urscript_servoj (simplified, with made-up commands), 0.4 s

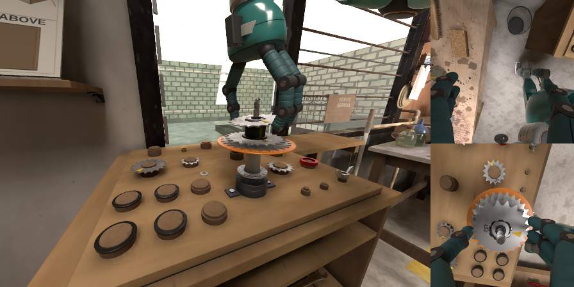R joints 105 81 -62 133 105 -100 -109, 364 -232 155, -2 -14 -99, -99 -11 4, 82, tips 0 -53 146, 12 46 147, -12 46 147. L joints 59 137 -7 111 -39 102 -63, 301 367 361, 0 0 -100, 0 -100 0, 126, tips 0 75 145, 12 -74 147, -12 -74 147. Torso joints 405. Base. Head -30 16. Camera 180 -47 180, 83 -48 -27, -50 -87 0
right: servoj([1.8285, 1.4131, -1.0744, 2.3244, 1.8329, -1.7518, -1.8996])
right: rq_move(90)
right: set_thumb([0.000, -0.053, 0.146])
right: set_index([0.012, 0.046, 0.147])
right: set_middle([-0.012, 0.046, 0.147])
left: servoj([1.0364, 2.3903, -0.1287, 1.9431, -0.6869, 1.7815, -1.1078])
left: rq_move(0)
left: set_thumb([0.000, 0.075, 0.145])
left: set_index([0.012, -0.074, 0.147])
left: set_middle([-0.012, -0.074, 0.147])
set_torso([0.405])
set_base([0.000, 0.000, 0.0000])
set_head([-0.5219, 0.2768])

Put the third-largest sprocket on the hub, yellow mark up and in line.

right: servoj([1.8218, 1.4165, -1.0757, 2.3288, 1.8266, -1.7477, -1.9001])
right: rq_move(120)
right: set_thumb([0.000, -0.046, 0.146])
right: set_index([0.012, 0.041, 0.146])
right: set_middle([-0.012, 0.040, 0.147])
left: servoj([1.0372, 2.3905, -0.1290, 1.9435, -0.6867, 1.7816, -1.1077])
